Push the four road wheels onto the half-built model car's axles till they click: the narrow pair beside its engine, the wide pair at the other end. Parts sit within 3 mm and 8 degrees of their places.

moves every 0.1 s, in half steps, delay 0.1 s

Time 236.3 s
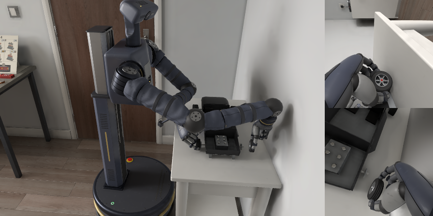C528 R600669477481593469522535591033t515514624i516578625m506545563r490542556l478542551e530624455 L540678489575565491511500599033t515486624i515422625m506455562r490458556l478458551e539654590

R494524541491482505500
R495528519497492502500
R497526507500496500500
R497516502
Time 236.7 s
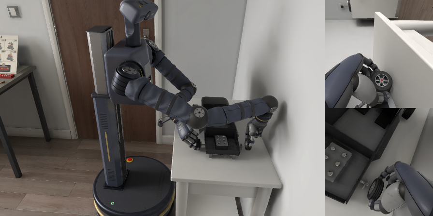C528 R600674485483591462510540591033t515514624i516578625m506545562r490542556l478542551e534625462 L540678489575565491511500599033t515486624i515422625m506455562r490458556l478458551e539654590

R498504501500500500500
hold
hold
R502504499500502500500
R502510499 Lt500477496r500499499
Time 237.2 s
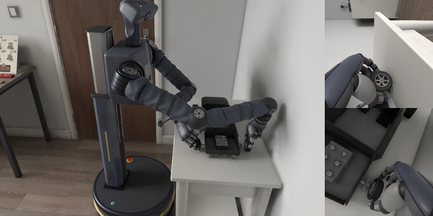C528 R599676485483591462509540591033t515514624i516578625m506545562r490542556l478542551e533626463 L540678489575565491511500599033t515486624i515422625m506455562r490458556l478458551e539654590

R498510501499502498500
R494506501
R490502499t503523496r500501500
R488500500
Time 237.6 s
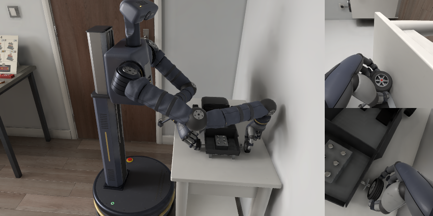C528 R599678485483591461511541591033t515514624i516578625m506545562r490542556l478542551e533627462 L540678489575565491511500599033t515486624i515422625m506455562r490457556l478458551e539654590

R488500500
R489500502
R489500502e495500489
R489500502
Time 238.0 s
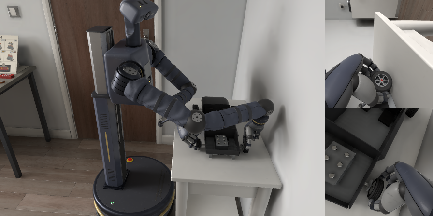C528 R597678485483591461511541591033t515514624i515578625m506545562r490543556l478542551e531629460 L540678489575566491511500599033t515486624i515422625m506455562r490457556l478458551e539654590

hold
R497498499
hold
hold
Rt503517497i501483497 Lt501483498i502517497
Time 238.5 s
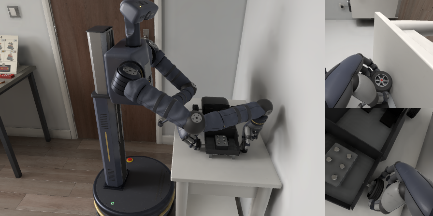C528 R596678485483591461511541591033t515514624i515579625m506545562r490543556l478542551e530629458 L540678489575566491511500599033t515486624i515422625m506455562r490457556l478458551e539654590

Rt501506500i500494500 L500500500t500494500i501506500
Rt500499500i500501500 Lt500501500i500499500
Rt500498500i501502500 Lt500502500i500498500
R500500500t501497500i501502500 Lt500503500i500497500
Rt501496500i501503500 Lt500504500i500496500
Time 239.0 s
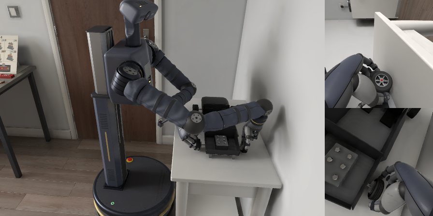C528 R596678485483591461511541591036t514512624i515582625m506545562r490543556l478542551e530629458 L540678489575565491511500599037t515489624i515420626m506455562r490457556l478458551e539654590

Rt500496500i500503500 Li500496500m500501505r500502504l501502503
Rt500498500m500499502r500499502l500499501 Lt500501500m500502507r500501504l500501503
Rm500498507r500498504l500499503 Lm500502507r500502507l500502505
Rm500498507r500499503l501498506 Lm500500506
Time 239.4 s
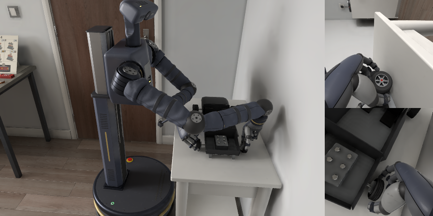C528 R596678485483591461511541591041t515508624i516585625m506544564r490542557l478541551e530629458 L540678489575565491511500599041t515492625i515415626m506457568r490459560l478459554e539654590

Rm500499507r500499506l501499503 L498500501t500499500m500499505r500501505l500500502
R511500498499502498500m500500505l500500502 L483500503r500500502l501500502
R522500498499504494500m500501504r500499505l500500502 L469500503r500500502
R524498497499504491500r500500502 L467498504l500500502
